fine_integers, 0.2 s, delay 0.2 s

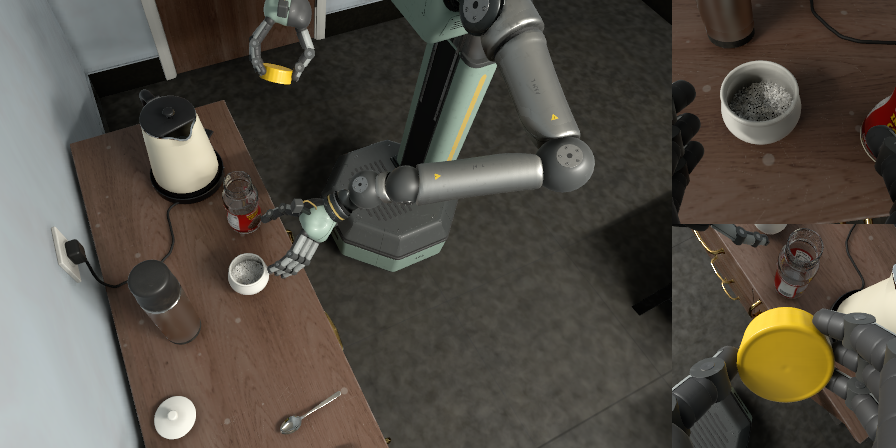R 497 132 322, 40 41 -82, 85 -50 17, 59, tips 0 -37 145, 23 27 146, 0 39 147, -23 33 147. L 621 392 106, 83 -11 -55, -15 -99 -3, 114, tips 0 67 145, 23 -65 147, 0 -65 147, -23 -65 147. Camera 748 860 1009, -26 -44 -86, -90 42 5
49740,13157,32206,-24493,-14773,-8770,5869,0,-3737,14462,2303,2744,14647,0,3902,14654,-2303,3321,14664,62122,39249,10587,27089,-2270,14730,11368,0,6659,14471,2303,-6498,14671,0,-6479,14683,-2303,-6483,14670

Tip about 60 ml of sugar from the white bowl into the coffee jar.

49707,13176,32231,-24489,-14776,-8772,4397,0,-1268,13879,2303,1436,14343,0,2542,14470,-2303,1912,14424,64569,41539,10764,27880,-2423,13166,11369,0,6589,14485,2303,-6505,14674,0,-6457,14686,-2303,-6492,14672
